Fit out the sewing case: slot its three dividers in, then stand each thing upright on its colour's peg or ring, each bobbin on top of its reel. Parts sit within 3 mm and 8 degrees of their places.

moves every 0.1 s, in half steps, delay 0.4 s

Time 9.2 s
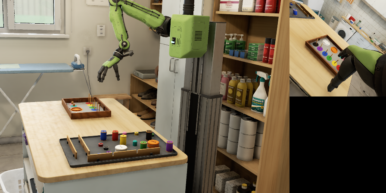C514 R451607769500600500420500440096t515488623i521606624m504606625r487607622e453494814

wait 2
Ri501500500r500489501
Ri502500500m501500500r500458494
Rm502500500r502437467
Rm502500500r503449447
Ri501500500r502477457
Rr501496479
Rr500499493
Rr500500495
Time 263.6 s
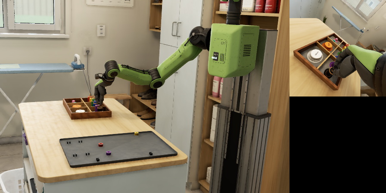C514 R444626712498600501448498585013t515531625i524559626m507558626r490542557e518595732

Rt503511497i499491497m499497499
R500508498500498500500t504517494i498488495m499494497
R500514498500496500500t504522492i497486494m499492496
R500520498500494500500t504521493r500501499
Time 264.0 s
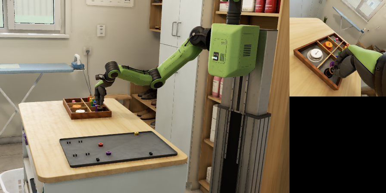C514 R444626712498600501447498585013t515531625i524560626m507558626r490542557e518595733

R500524498500494500500
R500526500500494498500
R498522500
R500506498500500500500
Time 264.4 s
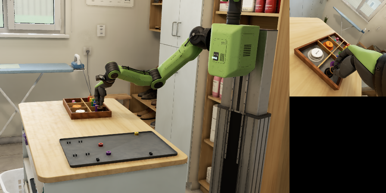C514 R444627712498600501446498584011t515532624i524560626m506557625r490542557e519595733

R500494498500504500500
R498494500
Rt503517494i498486495m500495498r500500499
R500494500t504520494m500494498
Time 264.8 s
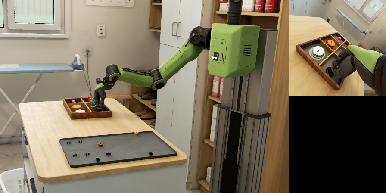C514 R444631712498600501443498582011t515532624i523559626m506556625r490543556e520596733

Rt504521493i498485494
Rt503516495i498489496m500495498
Rt501505499i499496499m500498499
R500494498t500499500i499501500m500501500
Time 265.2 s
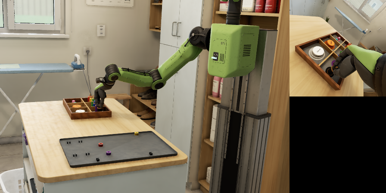C514 R444630712499600501444499583011t515532624i523560626m506557625r490543556e519596733

Rt500498500i500502500m500503500
R500492498t500497500i500503500m500504500
R500482500500504500500t500496500i500504500m500504500
R501470494500502500500t500493500i500509500m500510500r500498505
R508464463498488500500t500496499i500507499r500497506
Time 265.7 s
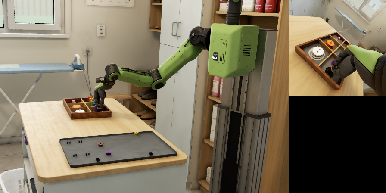C514 R444630712499600501444498583014t515530625i524561626m506557626r490543555e519596733

R517462426492472500500r500498508
R521474398488458497500r500499506
R522486384489450495500
R522496376489446495500r500500502
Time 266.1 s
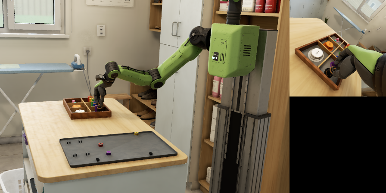C514 R444626712498600501445498584024t515526625i523566626m506563626r490543556e518595733

R522500374489442495500
R522504374491440496500
R522504374492440498500
R522508374494438501500
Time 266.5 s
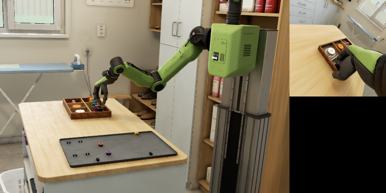C514 R448620692501600494424504565031t515524624i524570625m506569626r490540565e519599724

R523510372495438503500
R525512372497440503500
R526512375499440506500
R526512375498442508500
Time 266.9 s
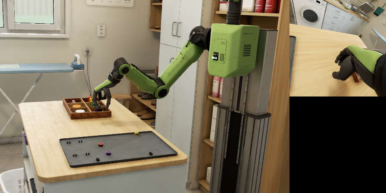C514 R454620665507599490404509526031t515524624i524570625m506570626r490540566e523604709

R527514373498446508500
R526518375501448506500
R526520375502450509500
R526522377502452509500
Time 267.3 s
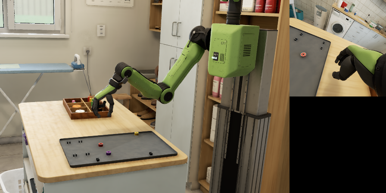C514 R459623638509599492402507480031t515524624i524570625m506570626r490540566e529606691

R526526379502456509500
R524530386500462508500
R523534401500468508500
R518534430499478506500
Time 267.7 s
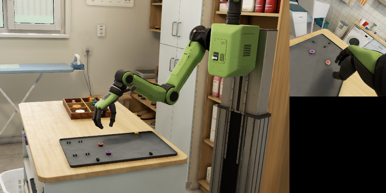C514 R464626612506600495417502444031t515524624i524570625m506570626r490540566e533603674

R511530459499488506500
R504518484
R501506496
hold
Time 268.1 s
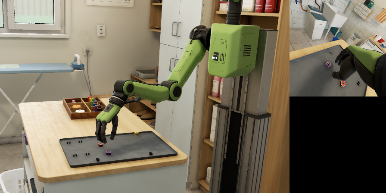C514 R470632587500600498437499422031t515524624i524570625m506570626r490540566e534594660

hold
hold
R500512502
R498524502500502500500
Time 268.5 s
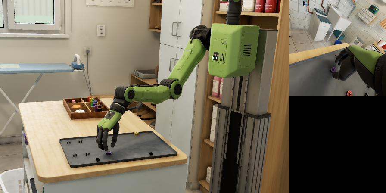C514 R471636582498600497442497419031t515524624i524570625m506570626r490540566e534592657

R496528501
R498522500
R500512500
hold
hold
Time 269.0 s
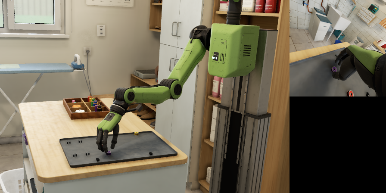C514 R471639582498600497441497419031t515524624i524570625m506570626r490540566e534592658

Rt500503500i500497500m500495499
Ri500496500m500494499
Rt500503501m500494500
Rt500503500i500496500m500495500
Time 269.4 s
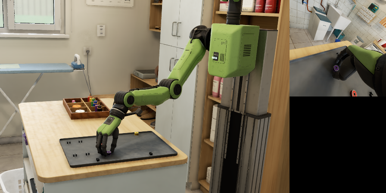C514 R470642582498600497441497419031t515524624i524570625m506570626r490540566e534592658

Rt500503500i500496500m500495500
Rt500505500i500496500m500495500
Ri500496500m500495500
Rt500504500i500496500m500495500
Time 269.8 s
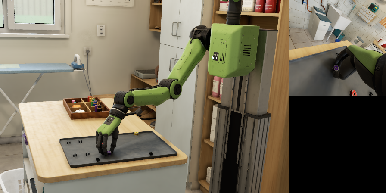C514 R470642582498600497441496419023t515527624i524567625m506564625r490540566e534592658

Rt500499500i500496500m500499500
Rt500503499i500499500m500499499
Rt501508498i499499499m500497498r500500499
Rt501510497r500500497
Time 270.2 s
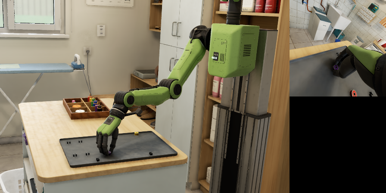C514 R470642582498600497441496419015t515530625i524562625m506558626r490540566e534592658

R500498500t501509498i499497499m500496499
R500482502t500507498i500496499r500500497
R498464510500502498500r500500497
R490458545504512493500m499496498
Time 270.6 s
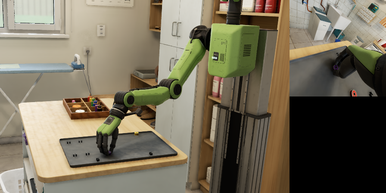C514 R470642582498600497441496419013t515531624i523561625m507557625r490540565e534592658

R481462586505524489500r500500497
R474468615505536487500
R471474627503542486500
R470480631503548488500r500501499
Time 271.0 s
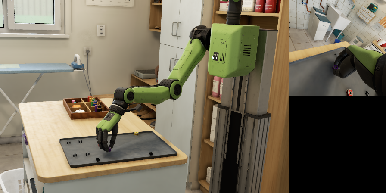C514 R470637584499600498440497420013t515532624i524561625m507557626r490540561e534592658

R470482631503552488500
R470484633505556489500
R470484633505558489500r500501499
R469486635506562491500
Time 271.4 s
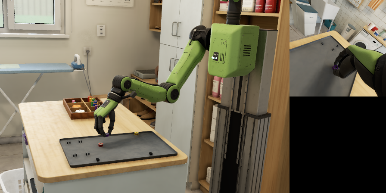C514 R465630608508600499421506440013t515532624i524561625m506557625r490541559e532600669

R469488635506566491500
R471488637508568494500
R471488635507570495500
R471488635509570498500
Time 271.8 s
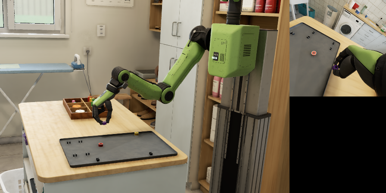C514 R459627636515599496404514477012t515532624i524561625m506557625r490542558e528604686

R473490635510570500500
R474490634512570503500
R476492634513568507500
R476494634514562511500
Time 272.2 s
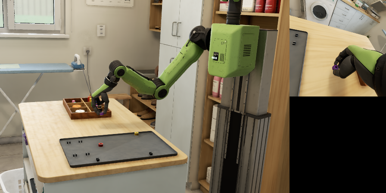C514 R452624664516598492405518527012t515532624i524561625m506557625r490542557e522603702

R478496632513558513500
R478498624514552511500
R481502612514546509500
R485506585511534507500
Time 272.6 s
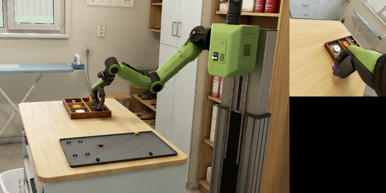C514 R446623692509599493431511571012t515532624i524561625m506557625r490542557e516598718

R492510555507520504500
R498508528504510501500
hold
hold
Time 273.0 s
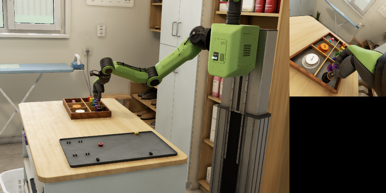C514 R441623718500600501461499592012t515532624i524561625m506557625r490542557e514592730

hold
hold
R500500500500498500500
R502500500502496500500
R502500498502494502500
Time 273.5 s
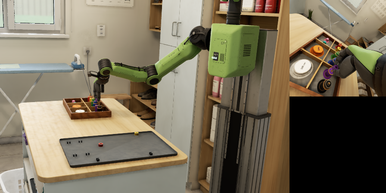C514 R440624723499600503468497595012t515532624i524561625m506557625r490542557e513590732

R502502498502494502500
R500502498502494500500
R500504500502494500500
R500506500502494500500
R502508498500496500500t499507499i499496499
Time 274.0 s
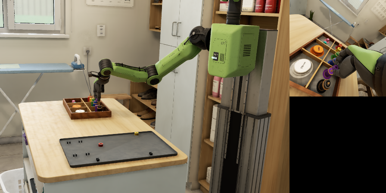C514 R440624723498600504465496594012t515532624i524561625m506557625r490542557e514591733

R502510498500498500500
R500510498500498500500
hold
R500502500
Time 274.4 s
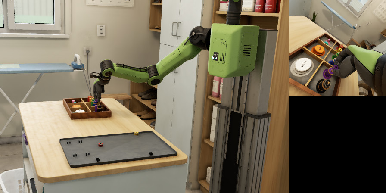C514 R440625723498600505461495592012t515532624i524561625m506557625r490542557e515591734

hold
hold
R500508500500498500500t501509497i499496498
R500516500500496500500t502516495i499493497m500493497
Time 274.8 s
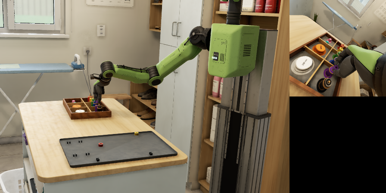C514 R440627723498600505460495591012t514531625i523561625m506557625r490542557e516592735

R500520500500494500500t502520493i499491497m500491496
R500522500500494500500r500501499
R500524500500494500500i498490497
R500522500
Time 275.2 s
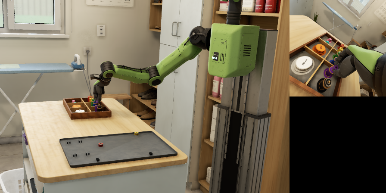C514 R440627723497600505459495591012t514531625i523561625m506557625r490542557e516592735

R500506500
R500494500500504498500
R500494502
hold
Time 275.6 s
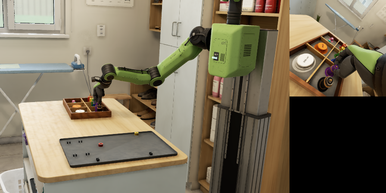C514 R440631723497600504455495589011t514533624i524560625m506557625r490543557e517593735

hold
Rt501510497i499495498m500495498
R500494500t499500500i500499500m500500499
Rt500499500i500501500m500502500
